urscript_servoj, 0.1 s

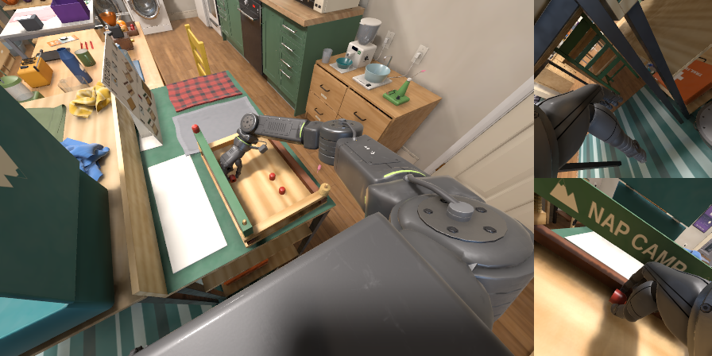R joints 62 30 -82 58 124 -68 -78, 522 -105 864, -22 16 -96, -3 98 17, 10, tips 13 23 104, 13 54 105, 5 38 53, -8 35 47, -18 35 43. L joints -64 54 -13 117 -50 -29 97, 141 320 720, 0 0 -100, -100 0 0, 81, tips 13 10 103, 18 -89 104, 3 -90 105, -11 -90 102, -24 -88 86. Torso joints 773. Base. Camera 115 -33 1437, 50 -26 -83, -47 -88 0
servoj([1.0853, 0.5203, -1.4253, 1.0112, 2.1577, -1.1858, -1.3645]) # right
rq_move(222) # right
set_thumb([0.013, 0.023, 0.104]) # right
set_index([0.013, 0.054, 0.105]) # right
set_middle([0.005, 0.038, 0.053]) # right
set_ring([-0.008, 0.035, 0.047]) # right
set_little([-0.018, 0.035, 0.043]) # right
servoj([-1.1092, 0.9382, -0.2346, 2.0348, -0.8644, -0.5107, 1.6991]) # left
rq_move(0) # left
set_thumb([0.013, 0.010, 0.103]) # left
set_index([0.018, -0.089, 0.104]) # left
set_middle([0.003, -0.090, 0.105]) # left
set_ring([-0.011, -0.090, 0.102]) # left
set_little([-0.024, -0.088, 0.086]) # left
set_torso([0.773])
set_base([0.000, 0.000, 0.0000])

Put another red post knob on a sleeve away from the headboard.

servoj([1.0917, 0.5362, -1.4222, 1.0310, 2.1574, -1.1913, -1.3540]) # right
rq_move(255) # right
set_thumb([0.014, 0.034, 0.101]) # right
set_index([0.014, 0.045, 0.103]) # right
set_ring([-0.008, 0.036, 0.047]) # right
set_little([-0.018, 0.034, 0.043]) # right
set_base([0.000, 0.000, -0.0002])
